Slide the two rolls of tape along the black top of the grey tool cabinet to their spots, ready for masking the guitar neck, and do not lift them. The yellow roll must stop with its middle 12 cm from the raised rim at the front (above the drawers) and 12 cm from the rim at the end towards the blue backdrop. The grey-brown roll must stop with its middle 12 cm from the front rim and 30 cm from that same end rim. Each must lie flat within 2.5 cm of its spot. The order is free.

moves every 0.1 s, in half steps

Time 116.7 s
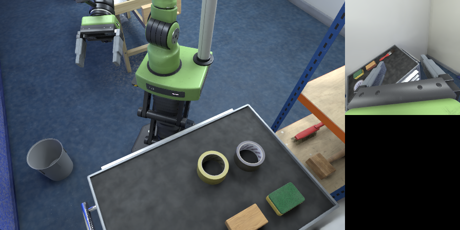C555 R448610368497541409401510508094e489557456

R500498500500500500460
R503502495500498500500
R507510486502496500500
R517522474504490501500
R528532459506486501500
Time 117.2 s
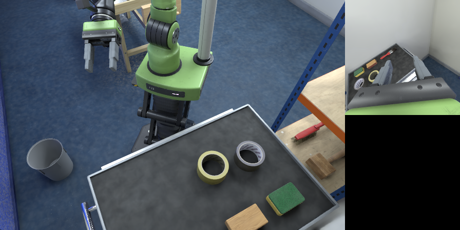C555 R451614364501543410400509503054e487556453

R542544446509482502500
R554552437511478502500
R560556436513476503500
R564556437513476503500
R570554442511476504500
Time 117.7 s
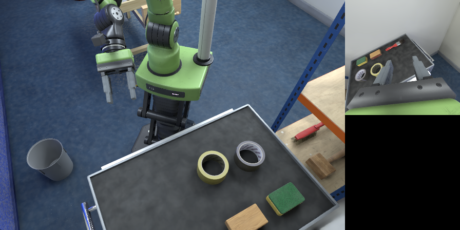C555 R465628348518553417402508484054e481556435

R573554448509476504500
R576556453509478506500
R577556457509478506500
R580556461509478506500
R580556463509480506500
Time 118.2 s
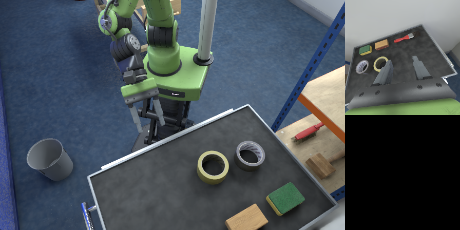C555 R484642337530560426406505467054e481560417

R581558468510480508500
R580558473510480508500
R581560477510482508500
R579562479508484509500
R576564484508484509500
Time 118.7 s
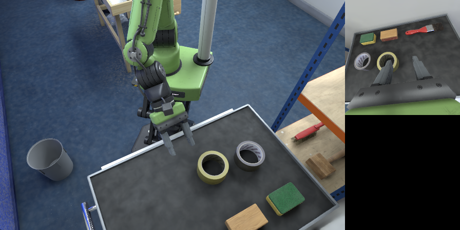C555 R507660328537569438413502450054e488566401

R569564487508484509500
R557560490506488507500
R543552493505492505500e536532460
R528538498503494505500
R516524501
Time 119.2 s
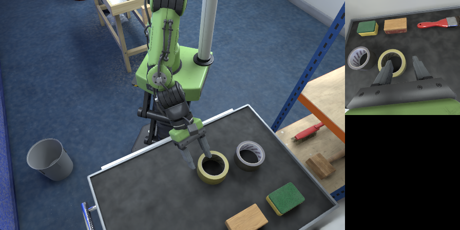C555 R520674326538575446418500442054e496575390

R506512501500498502500
hold
hold
hold
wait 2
R499494504
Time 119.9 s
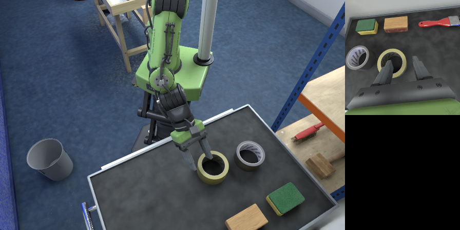C555 R520675326538575446419500442054e497576389

hold
R497496505
hold
hold
R507504494
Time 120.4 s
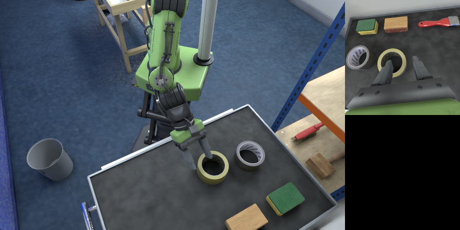C555 R520675326538575446419500442054e497575389

R514516487
R516534480
R513546483
R508550490
R502544498500500500460
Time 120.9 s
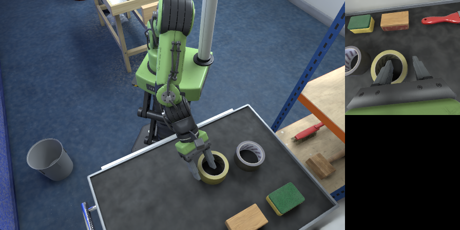C555 R524686321538575446419500442054e500583382

R498534502500500500460
R499522504500500500460
R499510504498500498460
R498502502498500500463
R496502501500500500500
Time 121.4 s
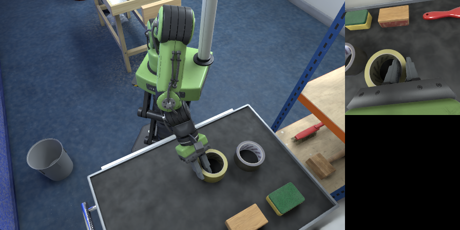C555 R524690322539575446419500442022e500587378

hold
hold
hold
R484502499500504500500
R468504495500508500500
R447504491500512500500
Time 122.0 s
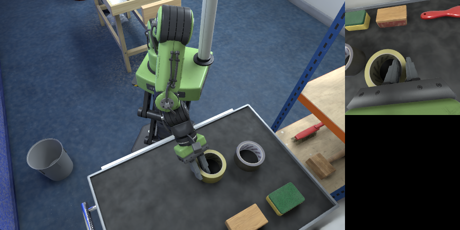C555 R522690321538575445417500444022e499587378

R430504486500514500500
R421504484500518500500
R417504483500520500500
R414504481500520502500e474510491
R412504482500518502500e472512492
